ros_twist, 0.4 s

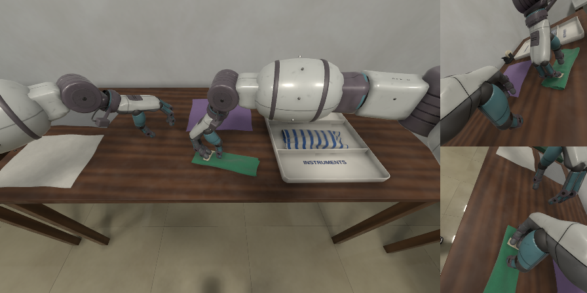R 620 30 842, -15 -30 -94, 36 87 -34, 30, tips 21 33 153, 30 83 155, 6 84 155. L 703 223 897, 13 -16 -98, -63 75 -21, 60, tips 21 -18 153, 30 -98 154, 5 -98 155. Base. Head 0 49. Camera 232 0 1322, 66 0 -75, 0 -100 0

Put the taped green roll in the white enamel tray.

right_twist: {linear: {x: 0.000, y: -0.004, z: 0.062}, angular: {x: 0.05, y: -0.05, z: -0.22}}
right_gripper: {position: 0.037}
right_thumb: {thumb_x: 0.000, thumb_y: -0.011, thumb_z: 0.000}
right_index: {index_x: 0.000, index_y: 0.003, index_z: -0.001}
right_middle: {middle_x: 0.000, middle_y: 0.011, middle_z: 0.000}
left_twist: {linear: {x: 0.001, y: 0.000, z: -0.001}, angular: {x: 0.00, y: 0.00, z: 0.00}}
left_gripper: {position: 0.060}
left_thumb: {thumb_x: 0.000, thumb_y: 0.000, thumb_z: 0.000}
left_index: {index_x: 0.000, index_y: 0.000, index_z: 0.000}
left_middle: {middle_x: 0.000, middle_y: 0.000, middle_z: 0.000}
cmd_vel: {linear: {x: 0.000, y: 0.000}, angular: {z: 0.000}}
head: {pan: 0.00, tilt: 0.00}
